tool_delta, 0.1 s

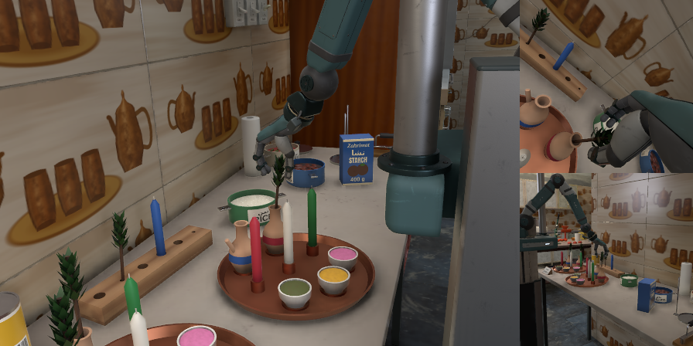R 21 323 966, 6 99 9, -79 -1 61, 45, tips 15 17 124, 24 77 125, 7 77 126. Base. Camera 529, -2 32 95, 100 5 0

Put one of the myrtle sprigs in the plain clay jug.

R493499501501507511501t500500500i500501500m500500500 B500500500
